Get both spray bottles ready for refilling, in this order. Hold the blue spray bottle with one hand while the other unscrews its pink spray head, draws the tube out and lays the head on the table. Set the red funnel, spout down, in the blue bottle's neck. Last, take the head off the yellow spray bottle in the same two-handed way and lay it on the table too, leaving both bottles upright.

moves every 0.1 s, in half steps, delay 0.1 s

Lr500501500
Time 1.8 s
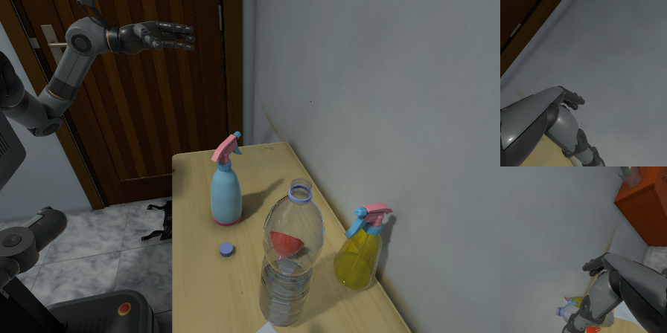C537 R483538266557514581573538443096t517487622i529606624m506607625r482607621e383591222 L453538430589511455454504411096t517513622i529394624m506393625r482393621e337598435

R498502508507496503500 L504500499502502500500t500495502i499506501m500506500r501506500
R497504518517490509500 L511502496507506503500t500489502i499511501m500512500r501512500
R495510536533482521500 L520504492515510507500i499511501m500512500r501512500
R494518554550474534500 L531506488520516510500t500489500i499512500m500512500r501512500
R494522562567470545500 L542508484528522514500t500490500i499512500m500512500r501512500
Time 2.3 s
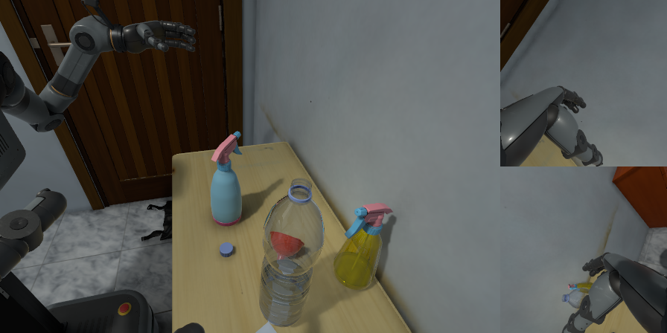C537 R481539273547504588572556459096t517487622i529606623m506607625r482607621e385592223 L456539429585518451449510414081t517502624i528405625m506405625r483405621e338596438

R493524566575470553500 L549510479533526517500t500490500i499510500m500511500r501510500
R492526564578470560500 L554510474537530519500t500495500i500504500m500505500r500505500
R493528560575474565500 L554512472539530520500t500496500i500502500m500503500r500503500
R498530555572478569500 L551514469541530518500t500497500e557434544
R500530551572480573500 L547516466541532518500i500502500e563436534
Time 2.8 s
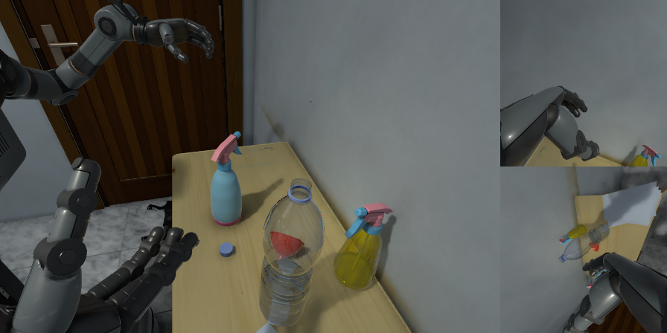C537 R479546291535458584525590535096t517487622i529606623m506607625r482607621e390601232 L470544421563553443424525440059t517492624i527416625m506416625r484416621e351576455

R501532549569480576500 L546516464539532520500t500485499i499509499m500505499e566434529
R503534547565482578500 L542518461539530520500t500498500i500502500m500501500e565438523
R505536546562482581500 L539520459541530518500t500501500i500498500e575446512
R505538546558482580500 L535522456541530518500
R505540546557482582500 L532524451539530518500m500499500
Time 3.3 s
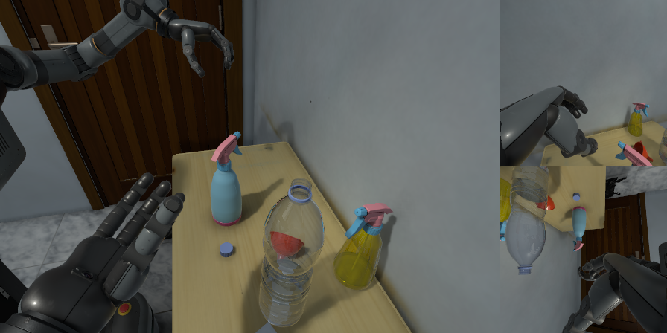C537 R481554304561449561459546579096t517487622i529606623m506607625r482607621e387609242 L481550411535582454407526475054t517488624i527418625m506418625r484417621e370560460

R507542546557482586500 L526528448539530520500m500499500
R509542547553482586500 L523530445539530520500
R509544549553482586500e478518539 L520532441541532518500
R509546549553482586500e476516538 L516534438539532518500
R509548551550482587500e478512530 L514534438539530518500
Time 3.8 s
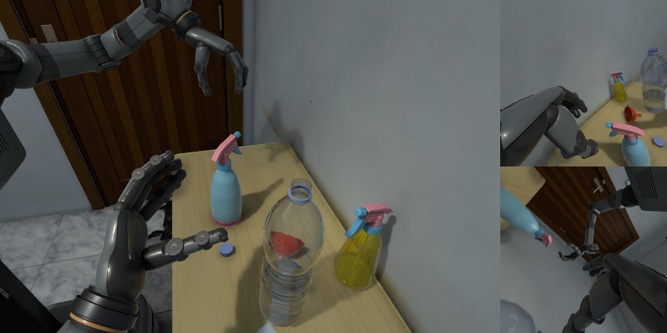C537 R484567317582480554444459572096t517487622i529606623m506607625r482607621e381614253 L486560397508598482401510511055t517489624i527417625m506417625r484417621e393553455

R509548551548482587500 L510536437539530518500
R509548551550482587500 L507538434539530518500
R508550553550482589500 L505536440535528517500
R507554556548484591500 L504530450530524514500
R507554556546486590500 L501522462522516510500
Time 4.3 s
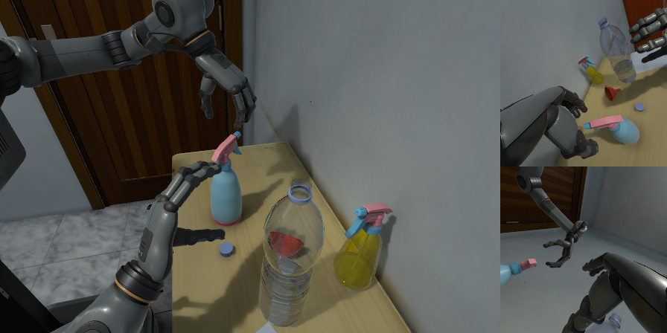C537 R486582332571520567497405532096t517487622i529606623m506607625r482607621e377615257 L487569382491598517408485536056t517489624i527417625m506417625r484417621e412548444

R507554558546486590500 L501514474515512507500
R507558558546488590500 L501508486507506503500
R507562560543490592500
R506564562541490593500 L500502500500500500500
R504566562536492597500
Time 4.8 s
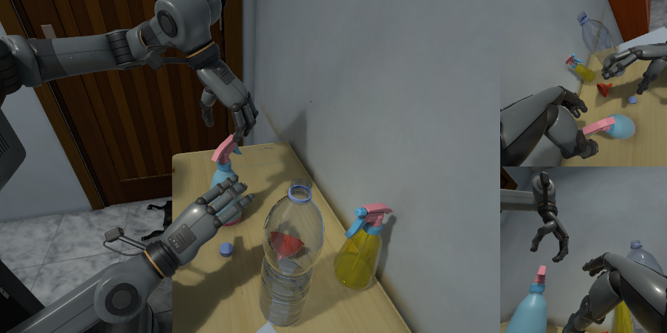C537 R487599349536535586572431498096t517487622i529606623m506607625r482607621e382616258 L487571379489596524410479539056t517489624i527417625m506417625r484417621e416547440

R503568560531494594500 L500500500
R502564553524496586500e552496496
R500550543515498568500e547496497
R498536530509498547500
R499520516505498525500
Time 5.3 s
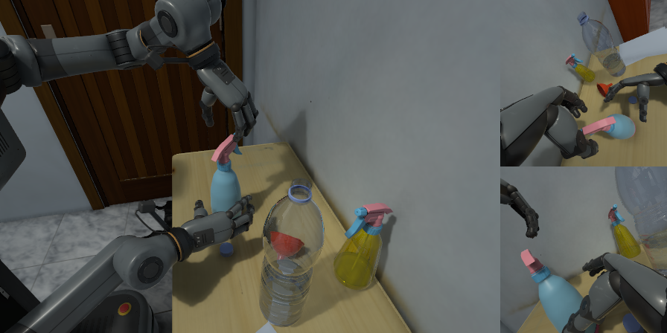C537 R486614362508531595600496493096t517487622i529606623m506607625r482607621e394615257 L488572379489596524410479540056t517489624i527417625m506417625r484417621e416547440

R499506504500500510500
hold
R500498500
hold
hold
R501500516t500503501i500497501m500497500r500497500 L500512500500502500500t500497500i500503500m500503500r500503500
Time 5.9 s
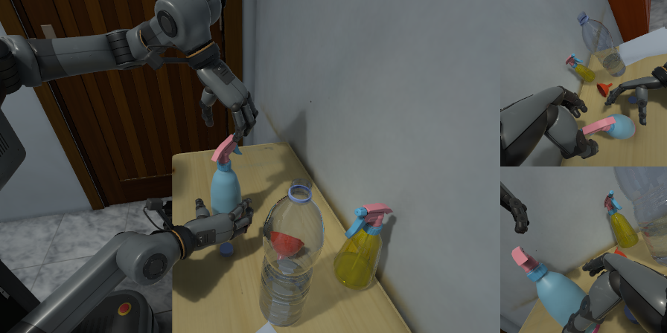C537 R486615363507531595600500493096t517487622i529606623m506607625r482607621e395615257 L488571379489596524410479540056t517489624i527417625m506417625r484417621e416547440

R501500537t500504501i500496501m500495500r500495500 L500526500t500495500i500505500m500505500r500505500
R500506561t500504501m500495500 L500544500500504500500m500505500e496526501
R502514576t500504501i499494500m500495500r500495500 L500552500500506500500t500496500i500505500m500505500r500505500
R504516574t500507500i499494500m500495500r500495500 L500548500500506500500t500496500i500505500m500505500r500505500
R504518562t500507500m500495500r500495500 L500536500500504500500i500505500m500505500r500505500
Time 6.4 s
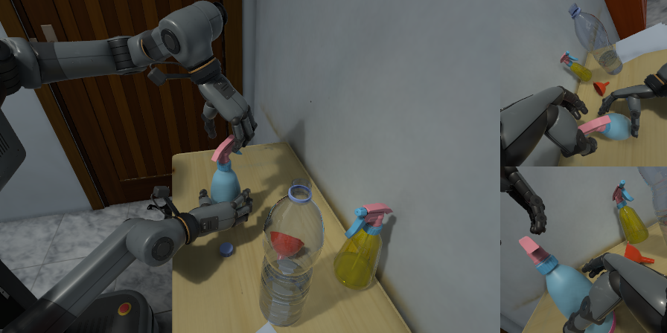C537 R486617377506531595600500493092t517492623i528599625m506601625r483601621e396619273 L488581379489596525412479543045t517484624i526423625m506423625r485423621e415553441

R503512539i499495500m500495500r500495500 L500518498t500496500i500505500m500505500r500505500
R501506516t500506500i499494500m500495500r500495500 L500506498t500496500i500505500m500505500r500505500
Rt500507500m500495500r500495500 Lt500495500i500505500m500505500r500505500
Rt500507500i499495500m500495500r500495500 Lt500495500i500505500m500505500r500505500
Rt500501500i499495500m500495500r500495500 Lt500495500i500505500m500505500r500505500
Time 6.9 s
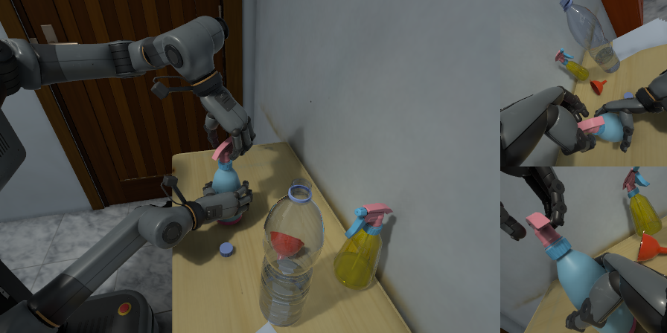C537 R487619384507531595600500493073t517503623i528591625m506593624r483593621e396619279 L488585378489596525413479544031t517478624i526430625m506431625r485430621e414554441

Ri500499500m500495500r500501500 Lt500495500i500505500m500505500r500505500
Ri500501500m500495500r500501500 Lt500495500i500505500m500505500r500505500
Rm500495500 Lt500495500i500505500m500505500r500501500
Rm500495500 Lt500494500i500505500m500505500r500499500
Rm500495500 Lt500499500i499505500m500505500
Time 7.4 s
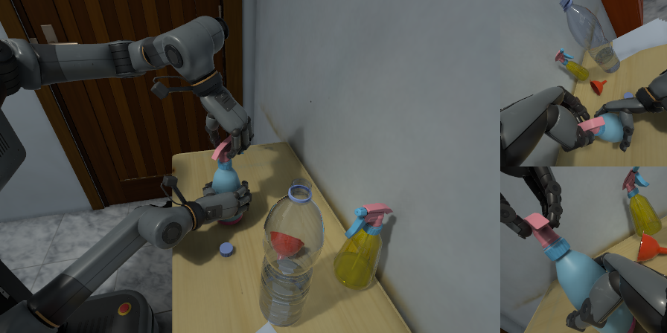C537 R487619384507531595600500493070t517502623i527590625m506586625r483593621e396619279 L488585378490596525413479544017t517472624i525438625m506438625r486435621e414554441

Rt500513501i500494501m500498500r500498500 Lt501489497i500506498m500503499r500502499
Rt502537496i498480499m500492499r500495500 Lt504467486i499517493m500509496r500505498
Rt504557485i497469495m500485496r501492500 Lt507450470i498527486m500514492r501508498
Rt505558480i497468493m500480495r501489500 Lt509448466i498530484m500517491r501507498
Rt505552482i498472495m500480495r501488500 Lt510448466i497532483m500518491
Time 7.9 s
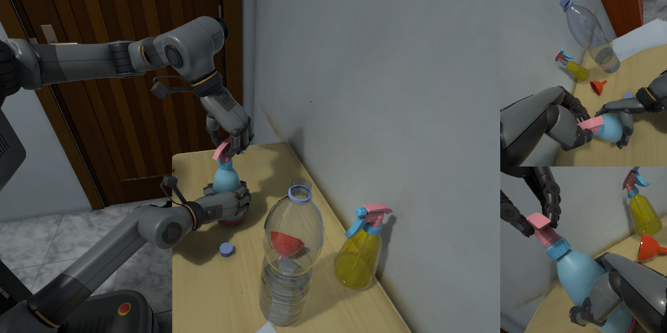C537 R487619384506531595600500493051t517514622i527579623m506584624r483592621e396619278 L488585378490596525413480544012t516468623i525440624m506439625r486437621e414554441

Rt505549483i498475496m500480495r501487500 L498500502500496500500m500519490r501507498
L498500502500482500500
L500500502502468502500
L500500502502454502500
L500500502502440502500i498529484r501509497
